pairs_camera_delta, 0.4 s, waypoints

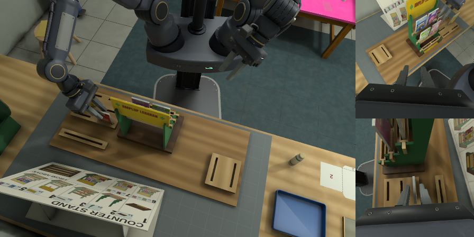R -280 -22 883, 42 55 72, -29 83 -47, 24. L 156 -147 771, -52 63 57, -50 -77 39, 31. Base. Camera 874, 5 -48 -88

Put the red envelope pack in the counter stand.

R: position x=+1 y=+1 z=+1 grip=-24 | L: position x=+0 y=+0 z=+0 | base forward=+0 left=+0 turn_left=+0.0
